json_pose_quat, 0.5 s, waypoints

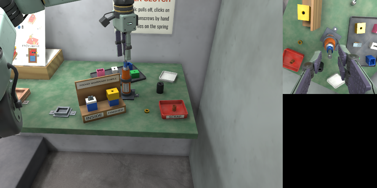R 723 50 954, 0 0 -100, 47 88 0, 34. Base. Camera 131 -399 1290, 69 44 -58, 54 -84 1
{"arm": {"position": [0.723, 0.050, 0.954], "rotation": [0.001, 0.242, 0.970, 0.001], "gripper": 0.034}, "base": [0.000, 0.000, 0.000]}

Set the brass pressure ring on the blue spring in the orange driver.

{"arm": {"position": [0.697, -0.023, 0.974], "rotation": [-0.003, 0.203, 0.979, -0.001]}}
